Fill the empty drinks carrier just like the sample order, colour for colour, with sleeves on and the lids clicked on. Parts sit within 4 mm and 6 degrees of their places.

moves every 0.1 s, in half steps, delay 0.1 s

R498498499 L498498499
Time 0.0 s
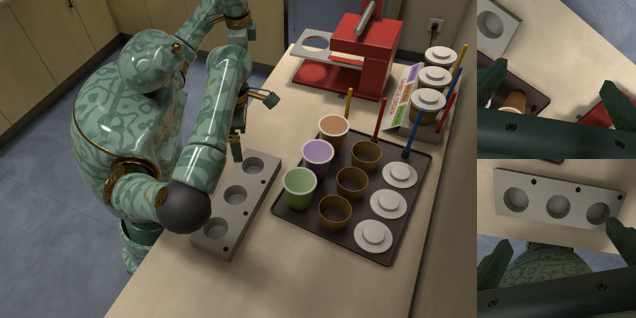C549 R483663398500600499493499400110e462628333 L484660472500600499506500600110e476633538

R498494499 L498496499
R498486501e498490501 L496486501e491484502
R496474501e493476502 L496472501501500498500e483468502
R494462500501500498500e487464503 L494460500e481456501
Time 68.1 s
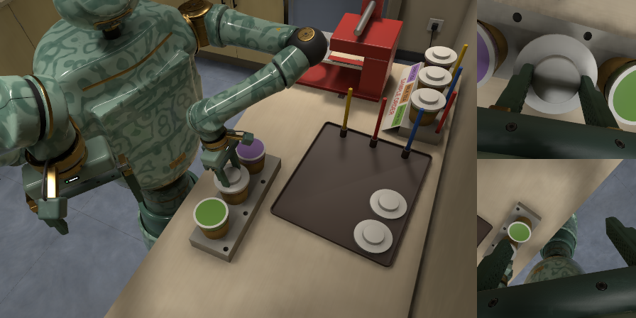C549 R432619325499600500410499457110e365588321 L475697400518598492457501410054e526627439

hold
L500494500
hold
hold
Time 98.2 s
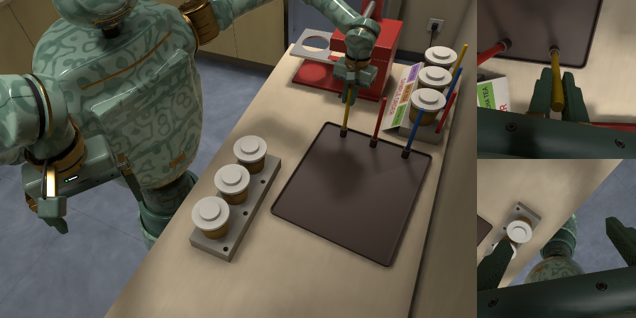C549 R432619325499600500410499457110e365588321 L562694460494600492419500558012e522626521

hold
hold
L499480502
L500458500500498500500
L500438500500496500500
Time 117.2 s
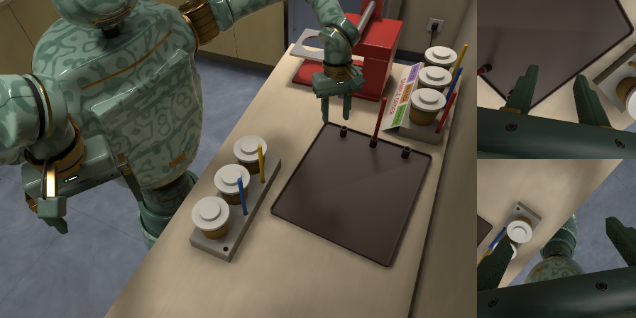C549 R432619325499600500410500457110e365588321 L550674427503597478401500487042e529620508

L595508557502504499500
L593508556502504499500
L591506556504504499500
L587506553
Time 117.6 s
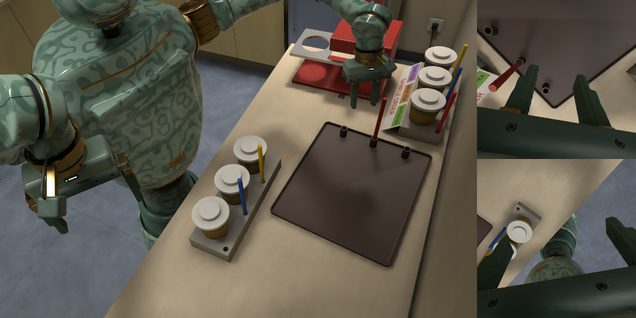C549 R432619325499600500410500457110e365588321 L567675438502598479400500490042e528621510

L568504541502502499500
L545502527
L522500512
hold
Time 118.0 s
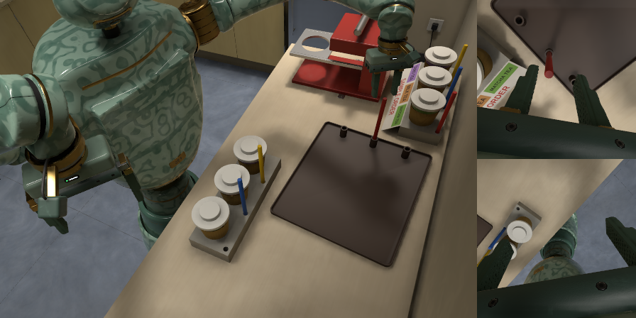C549 R432619325499600500410499457110e365588321 L583676447501598480400499492042e529621507

hold
hold
hold
L501500498500502500500
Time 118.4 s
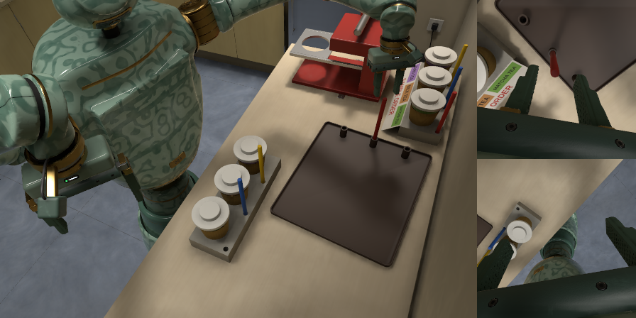C549 R432619325499600500410499457110e365588321 L583676447502598480400500492042e529621507

L499500498
hold
hold
hold
L501514502e500498500
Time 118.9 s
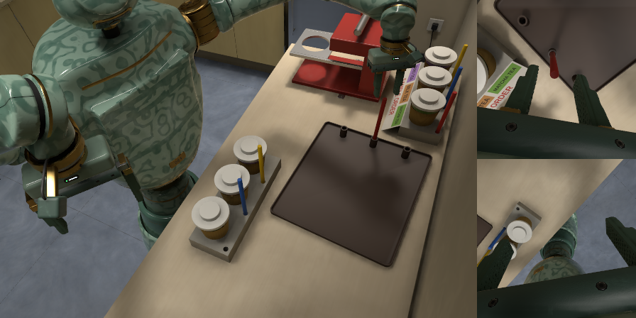C549 R432619325499600500410499457110e365588321 L583676447501598480400500493042e529621507

L501532502
L500550500
L499562502
L498558501
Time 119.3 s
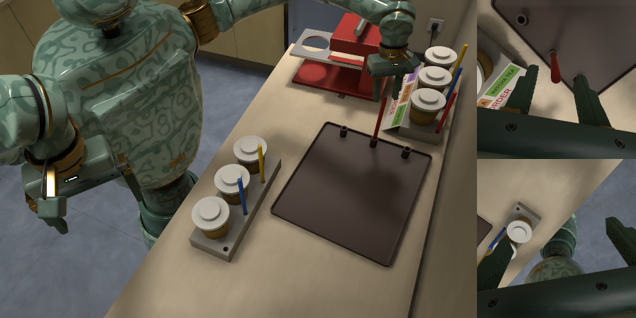C549 R432619325499600500410499457110e365588321 L583685447501598480400500492042e530624506

L498546499
L498528499
L499514502
L499506502
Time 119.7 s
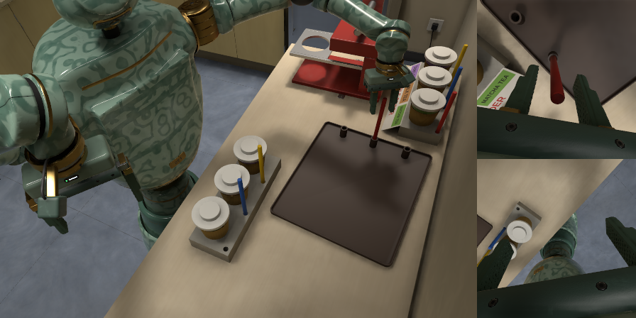C549 R432619325499600500410499457110e365588321 L583693447501598480400500492042e530626506

hold
hold
L498498499500500500467
hold
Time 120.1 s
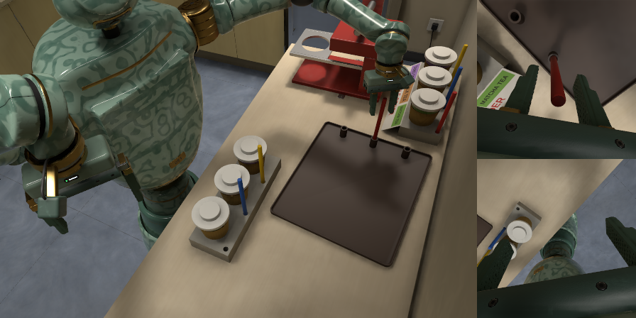C549 R432619325499600500410499457110e365588321 L583694447501598480400500492041e530626506

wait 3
L500500500500500500497
hold
hold
L499480502
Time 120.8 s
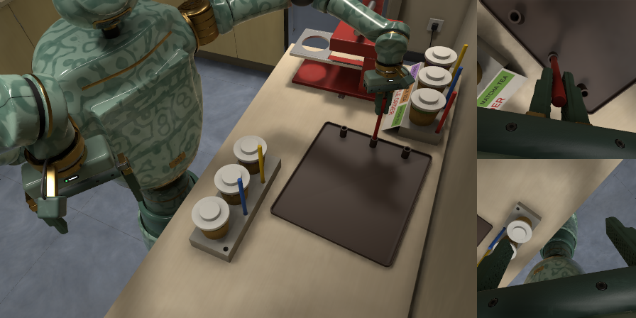C549 R432619325499600500410499457110e365588321 L583694447501598480400500492011e530626505

L499456502
L500434500
L497424497
L473434478
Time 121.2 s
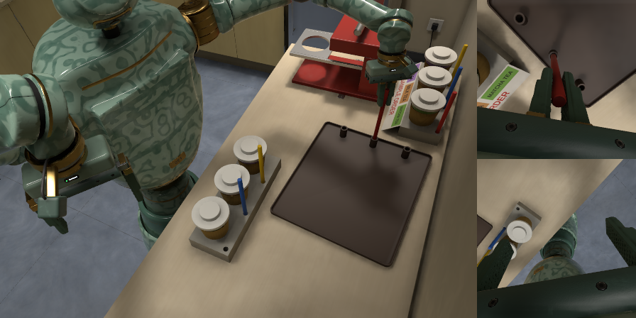C549 R432619325499600500410499457110e365588321 L583682447501598480400500492011e530622507

L449452459
L428472445
L417488438e501490498
L412498435e503492490
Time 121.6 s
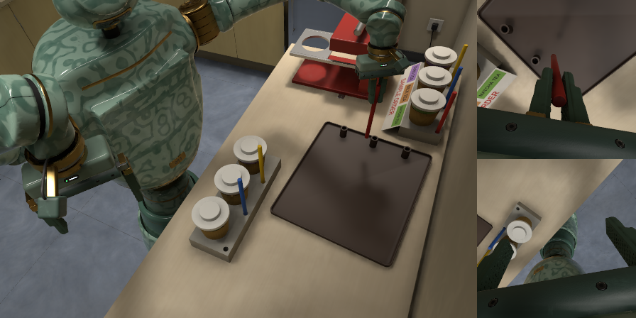C549 R432619325499600500410499457110e365588321 L569675436502598481400500492011e529620507

L412500433e508492479
L412500433e510490472
L414498435
L412498435
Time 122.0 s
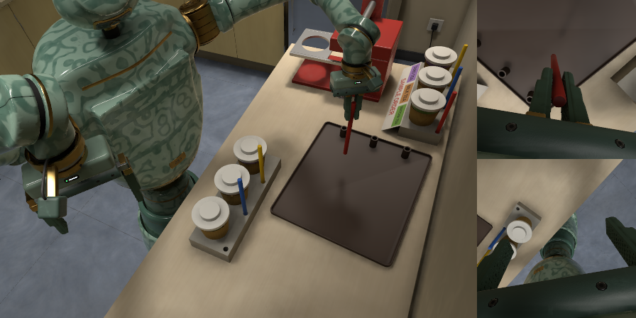C549 R432619325499600500410499457110e365588321 L550675422502598481400500492011e531618501

L412500435
L414500433498500501500
L412498433
L414498435
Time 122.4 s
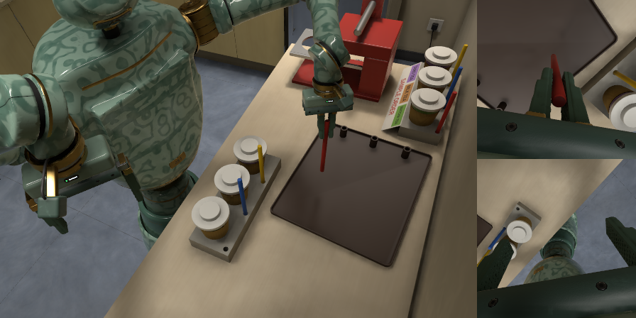C549 R432619325499600500410499457110e365588321 L532675407502598480400500492011e534616489

L414498435
L412500435
L412498435e495488412
L414498435
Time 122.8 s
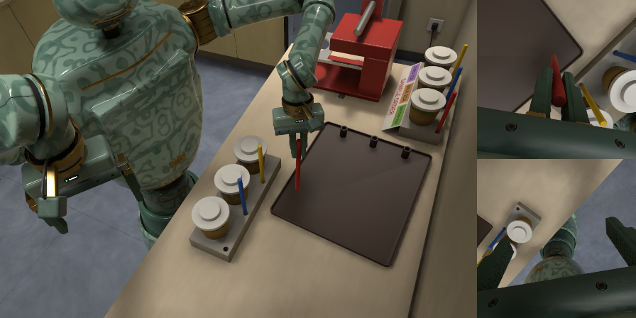C549 R432619325499600500410499457110e365588321 L514675393502598481400500492011e534615471

L412498435
L414500435
L414498435
L414498435
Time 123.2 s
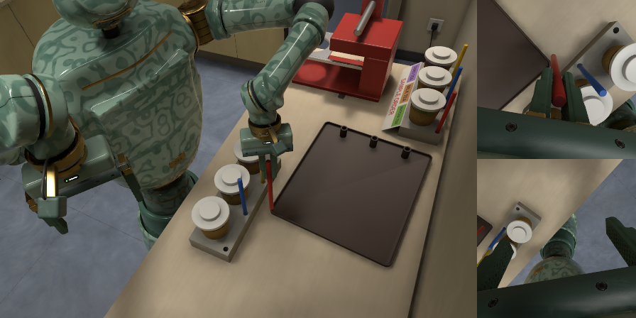C549 R432619325499600500410499457110e365588321 L495675378502598481400500492011e529614451

L414498435
L414498435
L415500438
L424510444
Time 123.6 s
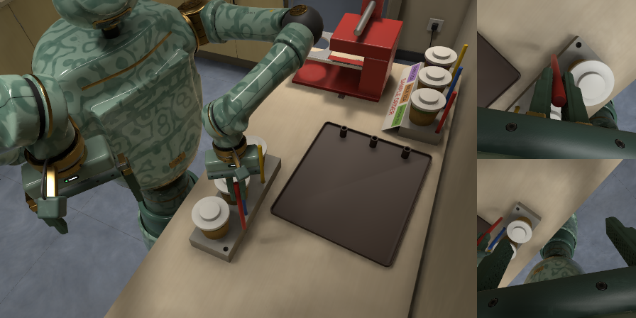C549 R432619325499600500410499457110e365588321 L479675366502598481400501492011e522613436

L440520455
L467532475
L489536493
L499522502
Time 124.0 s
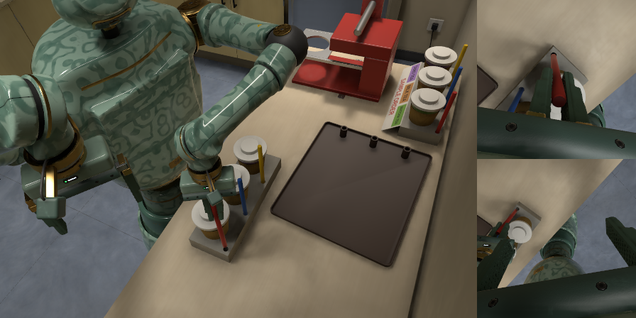C549 R431619325499600500410499457110e365588321 L468680357502598481400501492011e513616423

L501506502
hold
hold
hold
hold
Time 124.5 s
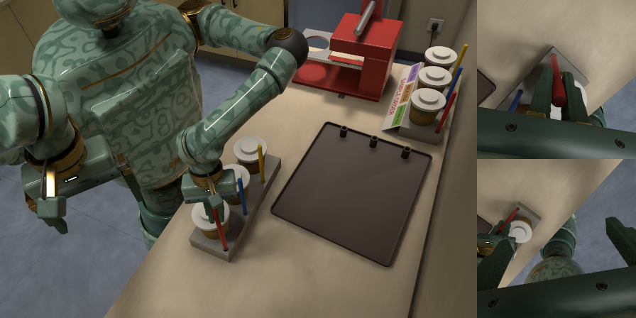C549 R432619325499600500410499457110e365588321 L469682358502598481400500492011e513618423

L501500502
hold
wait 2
L499502504
L497504505
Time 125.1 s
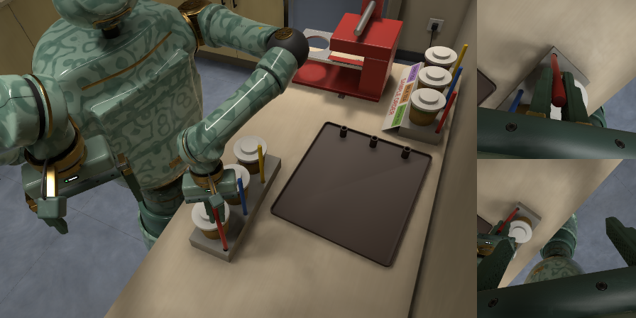C549 R432619325499600500410499457110e365588321 L469682358502598480400500492011e513619423

L497506503
L499508502
L499510502
L499510502
